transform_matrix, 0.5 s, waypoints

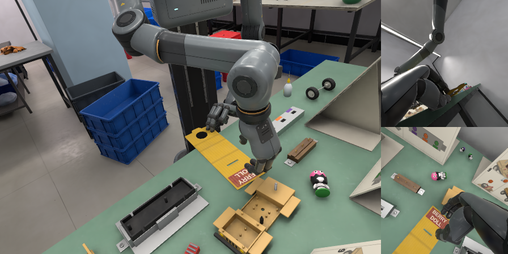R 621 -55 101, -60 -12 -79, 75 27 -61, 36, tips 17 20 123, 26 73 125, 6 73 124, -15 73 121. L 371 -75 6, 55 -74 -39, -19 34 -92, 0, tips 17 -37 123, 24 -53 124, 6 -53 125, -13 -41 58. Base. Camera 1024 -263 510, -80 14 -58, 28 95 -15
right matrix: -0.290 0.746 -0.600 0.621 0.954 0.271 -0.125 -0.055 0.069 -0.608 -0.791 0.101; gripper: 0.036; thumb: 0.017 0.020 0.123; index: 0.026 0.073 0.125; middle: 0.006 0.073 0.124; ring: -0.015 0.073 0.121
left matrix: -0.817 -0.189 0.545 0.371 -0.575 0.338 -0.745 -0.075 -0.044 -0.922 -0.385 0.006; gripper: 0.000; thumb: 0.017 -0.037 0.123; index: 0.024 -0.053 0.124; middle: 0.006 -0.053 0.125; ring: -0.013 -0.041 0.058
base: 0.000 0.000 0.000

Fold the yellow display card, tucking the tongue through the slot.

right matrix: -0.295 0.745 -0.598 0.621 0.953 0.273 -0.130 -0.056 0.066 -0.609 -0.791 0.101; thumb: 0.017 0.020 0.124; index: 0.026 0.072 0.125; middle: 0.006 0.073 0.125
left matrix: -0.753 0.265 0.603 0.358 -0.564 0.213 -0.798 -0.079 -0.340 -0.941 -0.011 -0.012; thumb: 0.019 -0.053 0.117; index: 0.023 -0.047 0.121; middle: 0.006 -0.042 0.119
